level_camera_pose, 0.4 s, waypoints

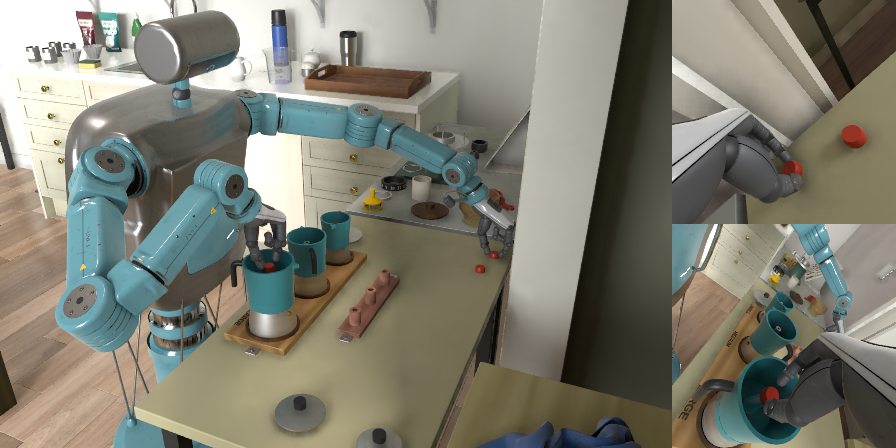R -142 567 1022, 0 100 -1, 64 0 76, 12, tips 15 28 125, 15 66 126, 7 44 65. L 377 724 1319, 0 100 0, -91 0 42, 8, tips 15 -31 124, 15 -63 125, 7 -45 62. Base. Camera 740, -1 44 90, 100 2 0
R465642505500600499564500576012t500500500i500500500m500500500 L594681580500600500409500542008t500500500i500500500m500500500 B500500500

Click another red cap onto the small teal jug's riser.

R465641505500600500565500576000t500509500i501488500m500500509 L594681580500600501410500543000t501491497i501508498
